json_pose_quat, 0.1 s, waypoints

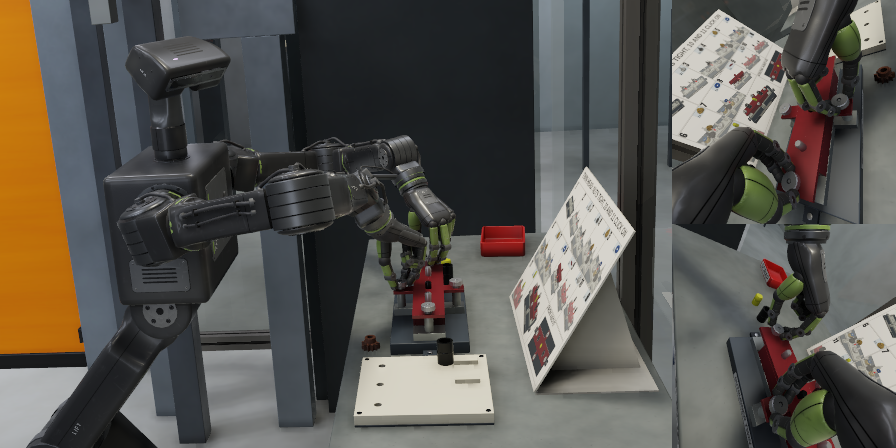R 434 3 89, 0 0 -100, 72 70 0, 16, tips 14 32 124, 24 63 125, 7 62 125, -10 40 62, -21 39 55. L 487 129 91, -1 1 -100, -65 76 1, 16, tips 15 -31 124, 24 -63 126, 5 -60 124, -9 -40 61, -21 -39 55. Base. Camera 525 -1689 703, -12 95 -28, 99 10 -7
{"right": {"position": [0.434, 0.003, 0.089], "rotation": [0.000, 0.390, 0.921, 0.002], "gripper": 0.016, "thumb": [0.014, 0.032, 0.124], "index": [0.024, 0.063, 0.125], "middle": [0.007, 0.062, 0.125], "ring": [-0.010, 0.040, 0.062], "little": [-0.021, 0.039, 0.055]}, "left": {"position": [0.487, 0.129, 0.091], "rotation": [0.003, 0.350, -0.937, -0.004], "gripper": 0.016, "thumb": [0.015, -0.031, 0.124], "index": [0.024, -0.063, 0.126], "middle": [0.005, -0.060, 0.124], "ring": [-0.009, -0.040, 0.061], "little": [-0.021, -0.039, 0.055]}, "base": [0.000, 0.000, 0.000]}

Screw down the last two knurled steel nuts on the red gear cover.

{"right": {"position": [0.436, 0.003, 0.090], "rotation": [-0.002, 0.483, 0.876, 0.003], "gripper": 0.001, "thumb": [0.017, 0.051, 0.117], "index": [0.022, 0.052, 0.122], "middle": [0.006, 0.056, 0.122], "ring": [-0.010, 0.040, 0.060], "little": [-0.021, 0.039, 0.054]}, "left": {"rotation": [0.002, 0.256, -0.967, -0.004], "gripper": 0.001, "thumb": [0.017, -0.050, 0.118], "index": [0.022, -0.050, 0.122], "middle": [0.005, -0.053, 0.121], "ring": [-0.010, -0.040, 0.059], "little": [-0.021, -0.039, 0.053]}, "base": [0.000, 0.000, -0.001]}
